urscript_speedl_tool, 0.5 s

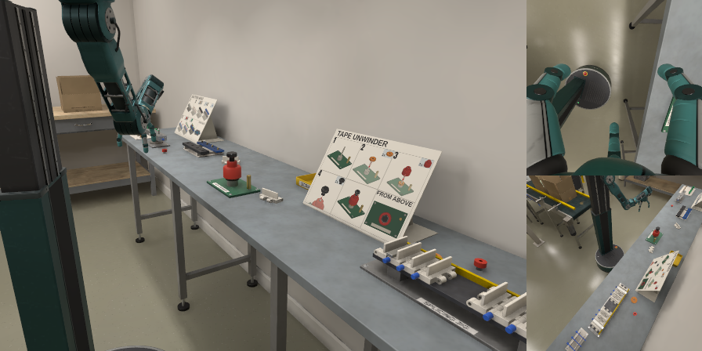R -495 331 1495, -3 99 10, 100 2 5, 139, tips 0 -78 153, 68 39 153, -67 39 153. Base. Camera 517, 0 30 95, 100 0 0

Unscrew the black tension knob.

speedl(in_tool([-0.027, 0.141, -0.052, -0.03, 0.35, 0.54]), a=5)
rq_move(73)
set_thumb([0.000, 0.016, 0.001])
set_index([-0.025, -0.014, 0.001])
set_middle([0.025, -0.014, 0.001])
set_base([0.000, 0.000, 0.000])
